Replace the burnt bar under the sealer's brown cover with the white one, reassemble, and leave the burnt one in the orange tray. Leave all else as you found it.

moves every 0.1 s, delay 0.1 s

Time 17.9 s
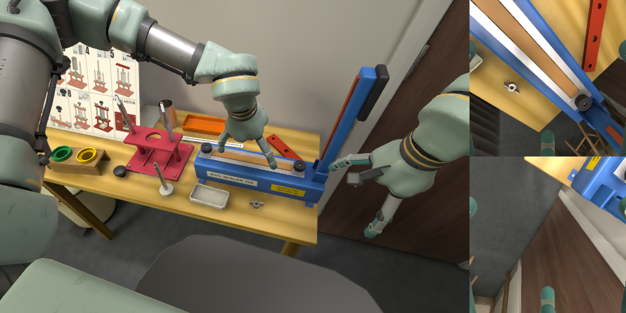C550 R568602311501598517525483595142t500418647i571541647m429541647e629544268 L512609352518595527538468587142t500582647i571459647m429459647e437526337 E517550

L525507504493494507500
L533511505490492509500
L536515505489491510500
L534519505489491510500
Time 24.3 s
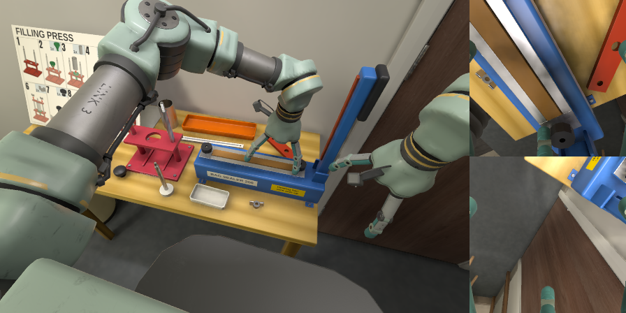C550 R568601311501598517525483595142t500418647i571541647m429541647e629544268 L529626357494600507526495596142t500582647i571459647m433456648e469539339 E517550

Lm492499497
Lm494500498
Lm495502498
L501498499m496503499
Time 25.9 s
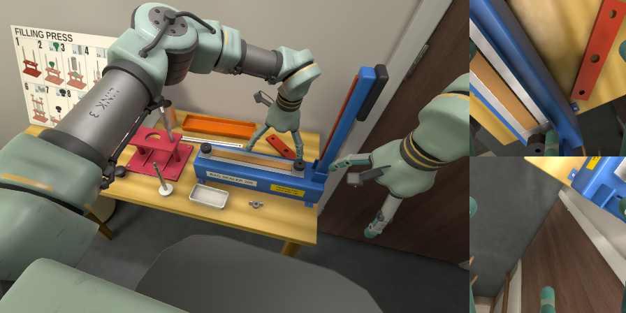C550 R568602311501598517525483595142t500418647i571541647m429541647e628544268 L528625366494600507525495597142t500582647i571459647m428466647e469541339 E517550

L491499477m504494501
L499499477
L508499479m498493498
L515500483m494492497
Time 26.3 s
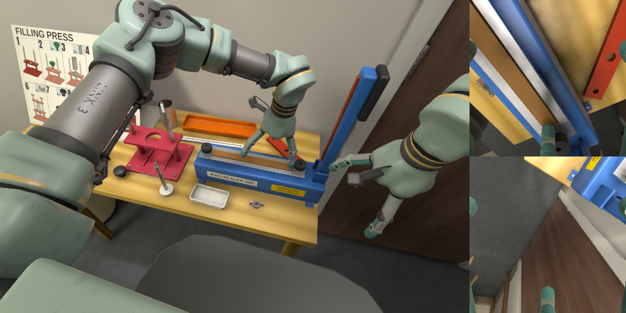C550 R568601311501598517525483595142t500418647i571541647m429541647e629544268 L527625360494600507525495597142t500582647i571459647m437463650e467539339 E517550

L520499490m491494496
L521499498m490496496
L519499507m491497496
L515499514m493502498
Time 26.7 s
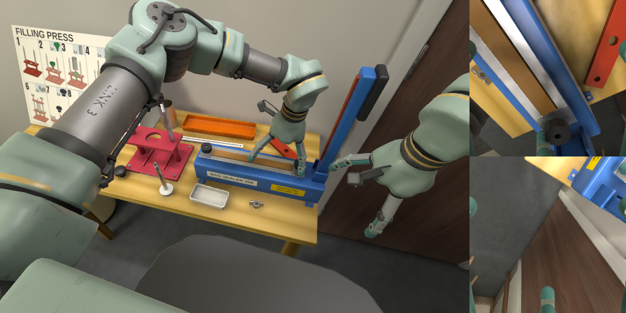C550 R568601311501598517525483595142t500418647i571541647m429541647e629544268 L533626358494600507526495596142t500582647i571459647m428453645e473540338 E517550

L507499518
L499498519m499504500
L490498517m501504501
L483498513m502504501
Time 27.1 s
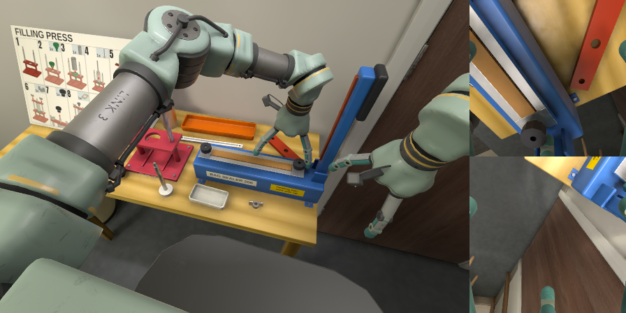C550 R568602311501598517525483595142t500418647i571541647m429541647e628544268 L535626365494600506525496597142t500582647i571459647m425457645e476542337 E517550

L478498507m503503501
L476498500m504501502
L476498491m503499501
L478499486m502497501
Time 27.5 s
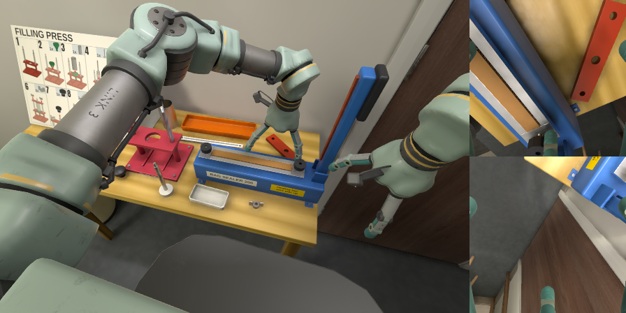C550 R568602311501598517525483595142t500418647i571541647m429541647e629544267 L528625366494600506525495597142t500582647i571459647m429463647e469541339 E517550

L486499488m501496500
L493499494m500497500
hold
hold
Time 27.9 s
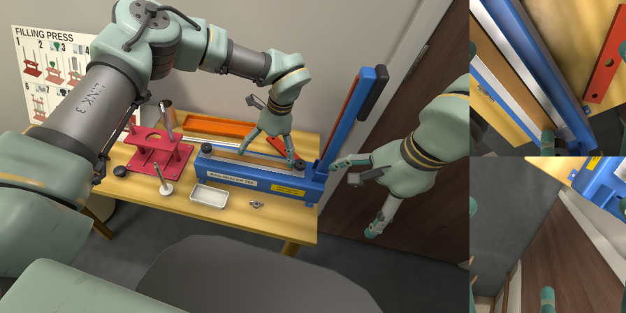C550 R568601311501598517525483595142t500418647i571541647m429541647e629544268 L524625364494600507525495597142t500582647i571459647m429459647e465540340 E517550

hold
L503499490
L507499482
L512498479
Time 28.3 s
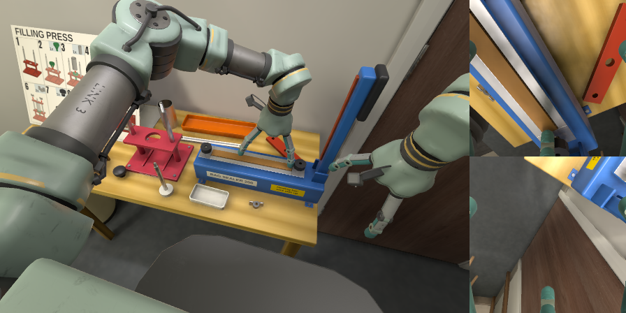C550 R568602311501598517525483595142t500418647i571541647m429541647e629544268 L525626361494600506525495597142t500582647i571459647m431458647e466539339 E517550

L516498483m498501499
L519499491
L521500498m497502499
L519500506m498503500
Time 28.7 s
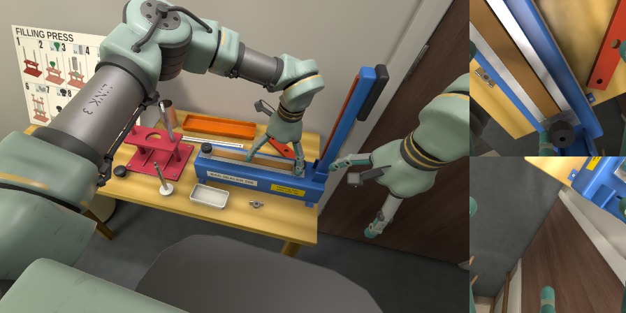C550 R568601311501598517525483595142t500418647i571541647m429541647e629544268 L532626358494600506526495597142t500582647i571459647m428456646e471540339 E517550

L514499513m499505501
L507499518
L501499521m502503501
L493498521m503502501
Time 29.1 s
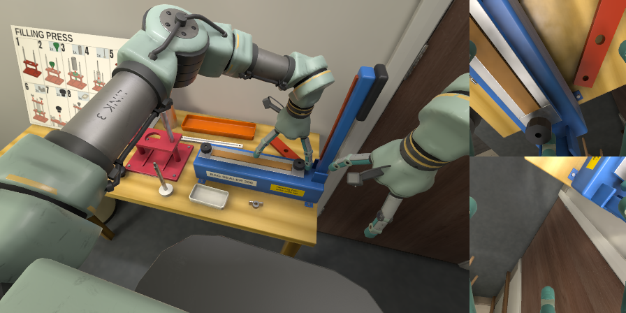C550 R568602311501598517525483595142t500418647i571541647m429541647e628544268 L535626363494600506525496597142t500582647i571459647m426461646e476542337 E517550

L487498519m503501501
L488498513m502498500
Lm501498500
Lm500498500
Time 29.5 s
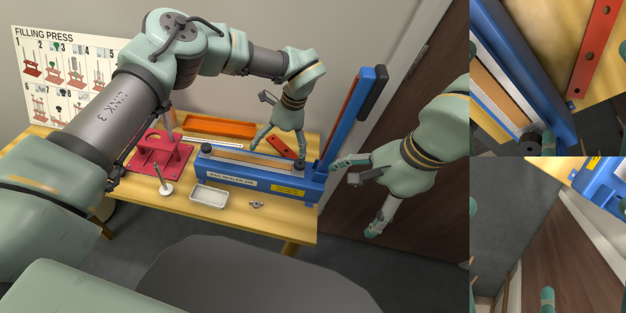C550 R568601311501598517525483595142t500418647i571541647m429541647e629544268 L533626368494600506525495597142t500582647i571459647m430460647e475543338 E517550

hold
hold
L499493500
L499486502
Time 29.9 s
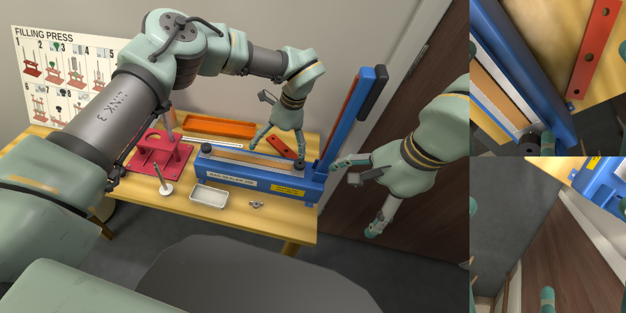C550 R568602311501598517525483595142t500418647i571541647m429541647e629544268 L533625369494600506525495597142t500582647i571459647m429459647e475543338 E517550

L497478502
L494473500500500499500
L485471499499500498500
L475471498499500497500
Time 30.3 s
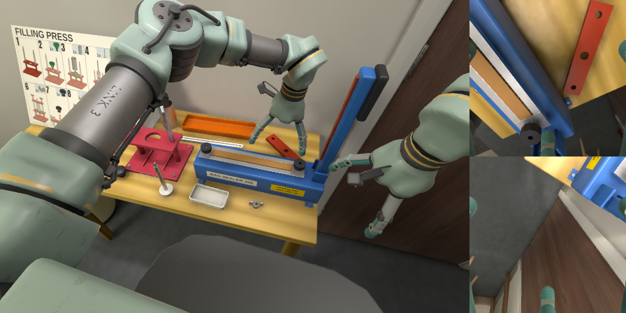C550 R568602311501598517525483595142t500418647i571541647m429541647e629544268 L531617369495600506525495597142t500582647i571459647m429459647e472537338 E517550

L461476498499500496500
L449482498499500495500e445483505
L441490497498500495500
L437496497498500495500
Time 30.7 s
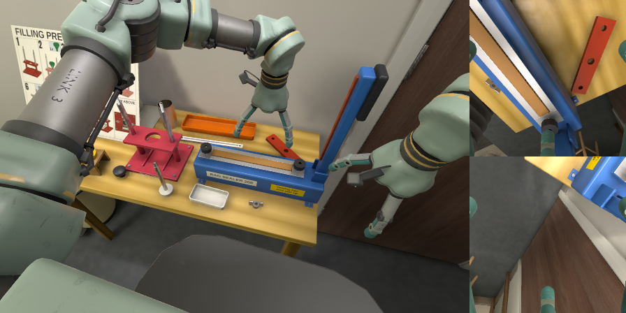C550 R568601311501598517525483595142t500418647i571541647m429541647e629544268 L516611369500600505525495597142t500582647i571459647m429459647e454531339 E517550

L439503497498500495500
L442508498499500495500
L452516498499500496500
L464522498499500497500
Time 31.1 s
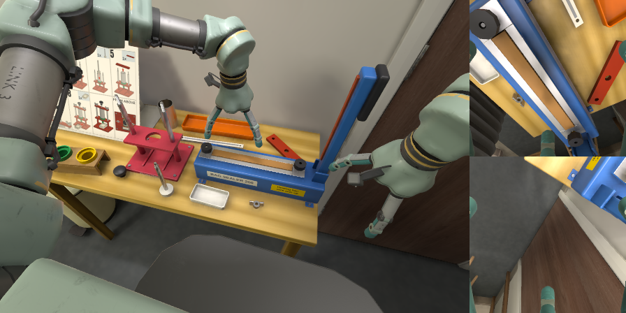C550 R568601311501598517525483595142t500418647i571541647m429541647e629544268 L497613369506600504525495597142t500582647i571459647m429459647e432532338 E517550

L478526498499500498500
L489526498
L497523499499500499500
L501519499
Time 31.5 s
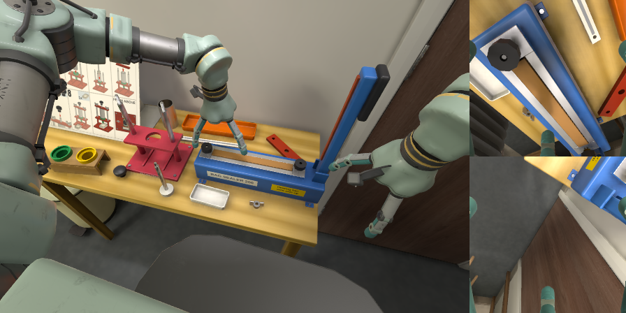C550 R568601311501598517525483595142t500418647i571541647m429541647e629544268 L491622368508600502525496597142t500582647i571459647m429459647e427538338 E517550

L502511499
hold
L500500499501500500500
hold
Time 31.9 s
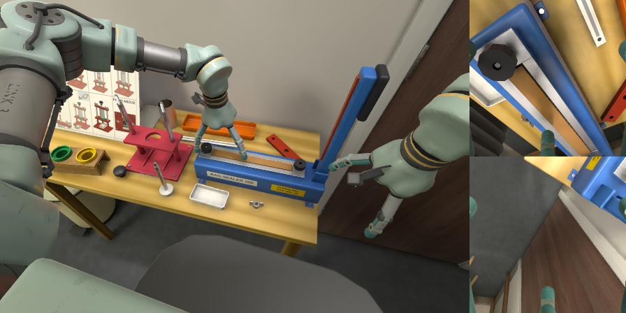C550 R568601311501598517525483595142t500418647i571541647m429541647e629544268 L492626368508600502525496597142t500582647i571459647m429459647e428540339 E517550

hold
L507498494
L515498489
L521498489
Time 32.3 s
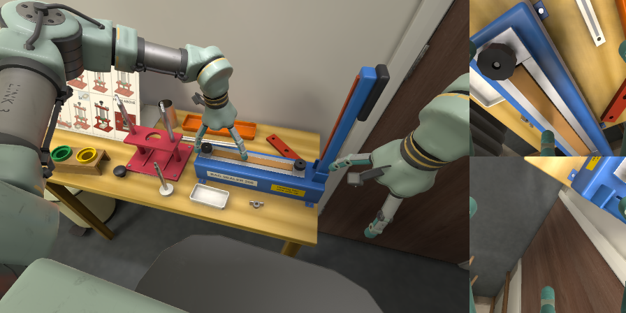C550 R568601311501598517525483595142t500418647i571541647m429541647e629544268 L494626367508600503525495597142t500582647i571459646m429459647e429540339 E517550

L522498494
L521497502
L519497509i495503502
L513498515i495506503
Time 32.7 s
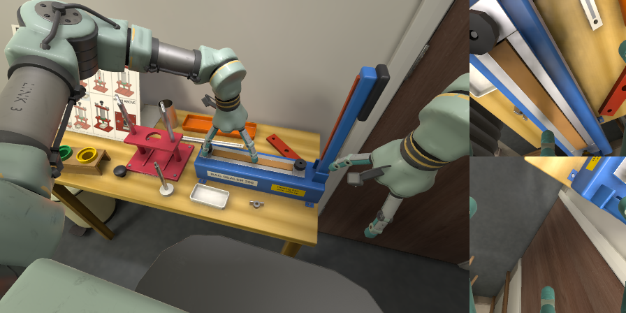C550 R568601311501598517525483595142t500418647i571541647m429541647e629544268 L501625367508600502524496597142t500582647i572453645m429459647e435540340 E517550

L506498518i496507503
L497499519i498507502
L490499518i503510502
L483501513i507508500
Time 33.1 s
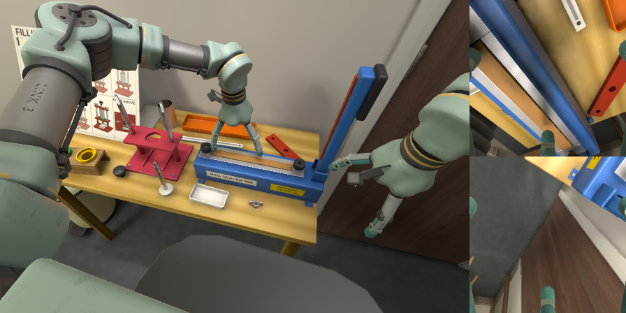C550 R568602311501598517525483595142t500418647i571541647m429541647e628544268 L502625372508600502524496597142t500582647i563458649m429459647e438541341 E517550

L479500507i508504498
L478500499i510500497
L480499491i510495496
L485499484i509495496
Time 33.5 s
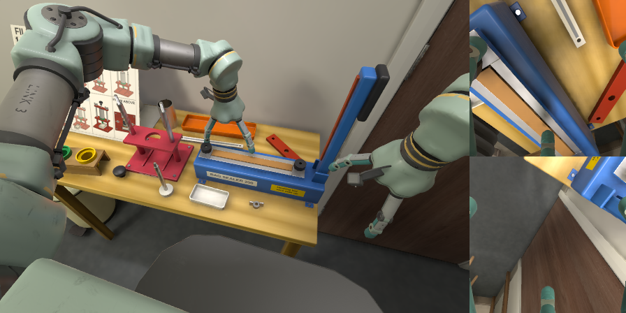C550 R568601311501598517525483595142t500418647i571541647m429541647e629544267 L496626374508600503525495597142t500582647i571467648m429459647e433541340 E517550

L492498481i505492497
L500498480i502492498
L508498481i499493499
L515498486i498497500
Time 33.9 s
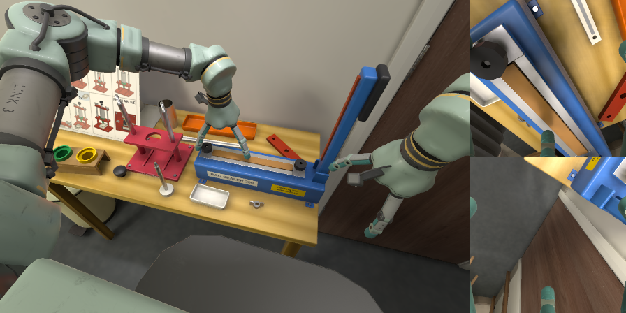C550 R568601311501598517525483595142t500418647i571541647m429541647e629544268 L494626368509600503525495597142t500582647i577460645m429459647e430541339 E517550

L520498492i496497500
L520498500i494499502
L519497508i493501503
L513497515i493505504
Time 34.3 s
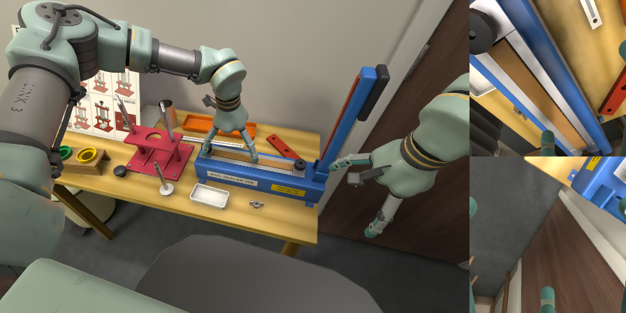C550 R568601311501598517525483595142t500418647i571541647m429541647e629544268 L500626366508600502525496597142t500582647i575453643m429459647e434541340 E517550

L507498519i494506504
L498499521i496506503
L490500520
L482500514i503505500
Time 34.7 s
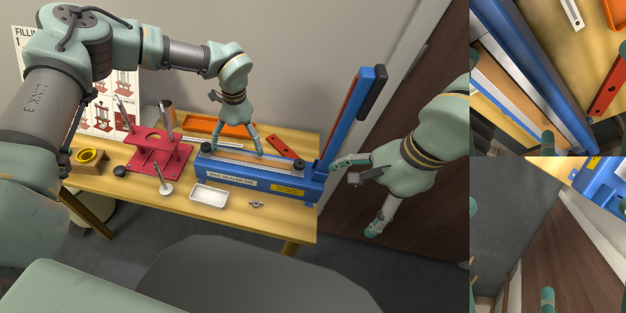C550 R568602311501598517525483595142t500418647i571541647m429541647e629544268 L502625373508600502524496597142t500582647i564457649m429459647e438542341 E517550

L478500506i505504499
L477500498i510502497
L479500490i512498496
L484500483i511495495e486496497
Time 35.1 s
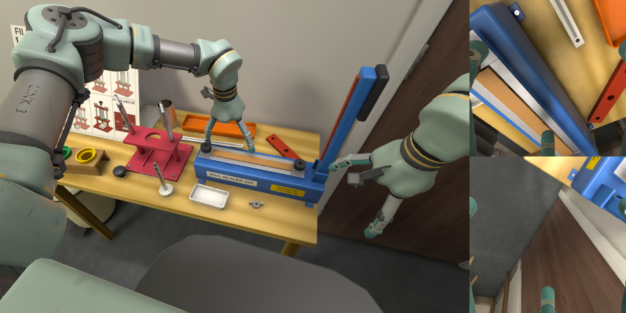C550 R568601311501598517525483595142t500418647i571541647m429541647e629544267 L496625374508600503525495597142t500582647i568467649m429459647e433542340 E517550

L491499479i509494496
L501498478i506494497
L508498480i502496498
L515498486i499496499
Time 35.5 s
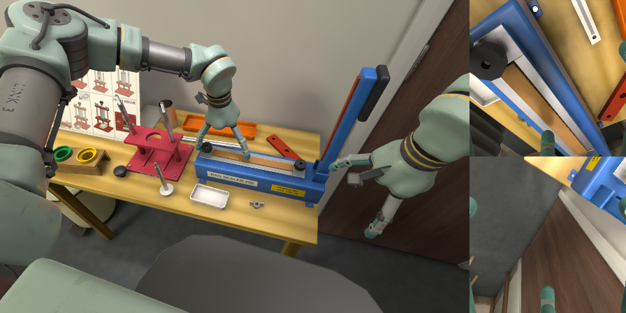C550 R568601311501598517525483595142t500418647i571541647m429541647e629544268 L495626368508600503525495597142t500582647i579462644m429459647e430540339 E517550

L519498492i497497501
L520498500i494498502
L519498507i491500504
L514498515i489503505
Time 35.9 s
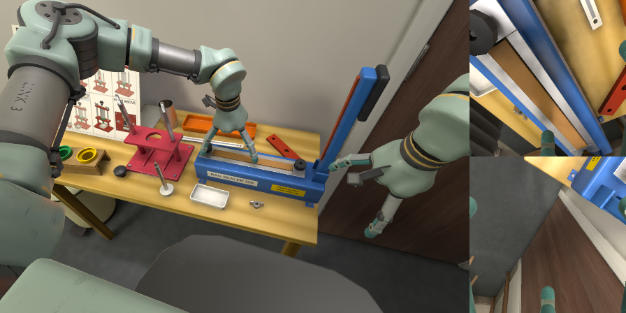C550 R568602311501598517525483595142t500418647i571541647m429541647e629544268 L500626366508600502524496597142t500582647i578453642m429459647e434540340 E517550

L508498520i490506505
L499499521i492506505
L490500520i496508504
L482501515i501507502
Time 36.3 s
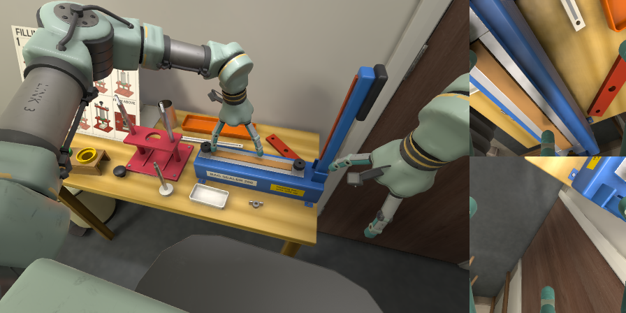C550 R568602311501598517525483595142t500418647i571541647m429541647e628544268 L502625373508600502524496597142t500582647i562455649m429459647e438541341 E517550

L478500507i504505500
L477499498i508502498
L479499490i513500496
L484499483i512496495
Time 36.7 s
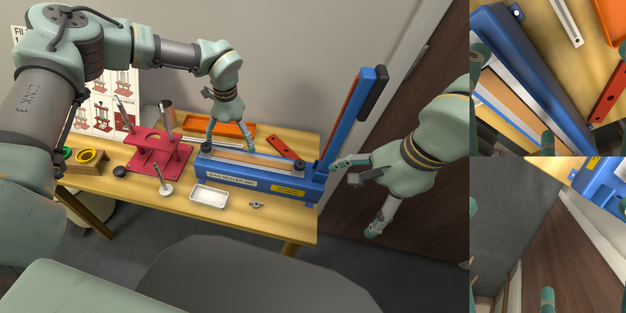C550 R568602311501599517525483595142t500418647i571541647m429541647e629544267 L496626374508600503525495597142t500582647i565468650m429459647e433541339 E517550

L490499479i511493495
L496499483i508493496
L499498490i504494497
Li501495499
